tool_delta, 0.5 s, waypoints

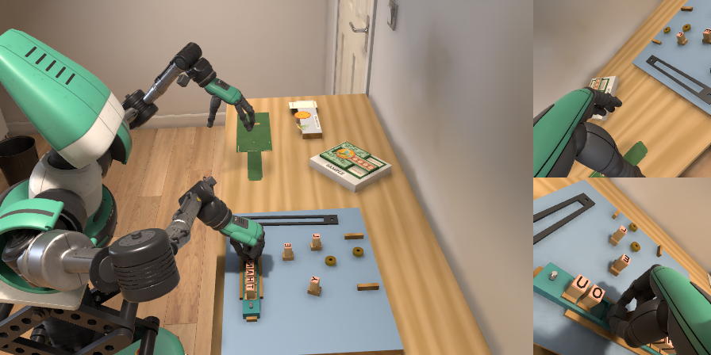R -67 843 892, 3 100 -2, 100 -3 2, 5, tips 15 32 124, 15 61 125, 7 45 62, -10 43 56, -22 42 51. L -127 668 1246, 1 100 0, -98 0 21, 96, tips 15 12 123, 21 -106 124, 4 -106 125, -13 -107 122, -28 -104 102. Base. Camera 899, -2 56 83, 100 3 0

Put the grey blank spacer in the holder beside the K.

R500500500500500500510t500494500i500507500m500499506r500498504l501498503 L500500501 B500500500
